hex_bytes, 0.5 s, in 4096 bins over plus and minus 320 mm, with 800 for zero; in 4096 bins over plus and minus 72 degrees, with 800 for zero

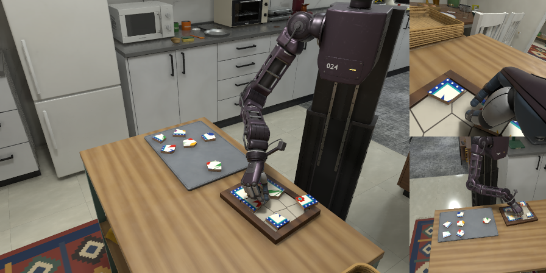R 166 632 708, 36 88 -31, -66 0 -75, 2, tips 13 27 105, 14 47 106, 5 36 62, -8 34 56, -18 33 50. Base. Camera 683, -1 50 87, 100 2 0

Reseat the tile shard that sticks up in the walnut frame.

7C77FB871800800800FEF8018167FF8008047FF8008018078008007F98087FD801800800800
